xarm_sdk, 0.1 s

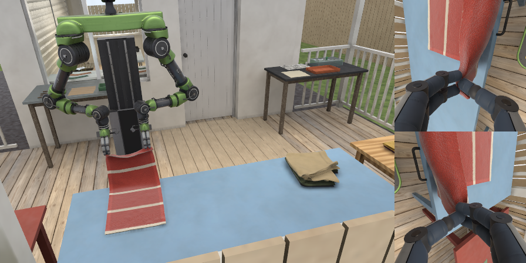R 226 -141 1014, 64 0 -76, 76 1 64, 0, tips 0 -2 140, 12 2 143, -12 6 146. L 224 95 1014, 64 1 -77, -77 0 -64, 0, tips 0 6 142, 12 -6 145, -12 -6 145. Base. Camera 1739 72 1857, -87 19 -45, 23 97 -4
right.set_servo_cartesian([226.4, -141.3, 1013.6, 139.9, 0.2, 90.2])
right.set_gripper_position(0)
right.move_thumb(0.0, -1.6, 140.2)
right.move_index(11.5, 2.1, 143.3)
right.move_middle(-11.5, 5.8, 145.5)
left.set_servo_cartesian([223.6, 94.6, 1013.9, -140.0, 0.2, -89.8])
left.set_gripper_position(0)
left.move_thumb(0.0, 5.9, 142.0)
left.move_index(11.5, -6.0, 144.8)
left.move_middle(-11.5, -6.2, 144.7)
base.move(0.0, 0.0, 0.0)

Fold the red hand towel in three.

right.set_servo_cartesian([196.1, -141.3, 1024.4, 140.9, 0.2, 90.2])
right.move_thumb(0.0, 12.3, 132.0)
right.move_index(11.5, -9.5, 136.7)
right.move_middle(-11.5, -10.7, 136.6)
left.set_servo_cartesian([192.3, 94.5, 1024.7, -141.2, 0.2, -89.8])
left.set_gripper_position(3)
left.move_thumb(0.0, -11.8, 132.0)
left.move_index(11.5, 8.5, 137.3)
left.move_middle(-11.5, 8.7, 137.5)
